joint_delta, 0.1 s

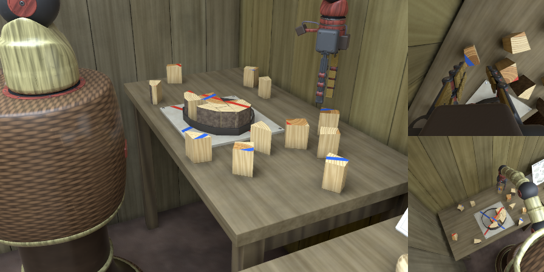R joints -2 41 25 62 0 53 42, 754 29 127, -1 0 -100, -64 -77 1, 48. Torso joints 194. Base. Camera 258 -904 497, 15 88 -44, 98 -17 -1

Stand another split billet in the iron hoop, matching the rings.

R506539483460502514480500 B500500500
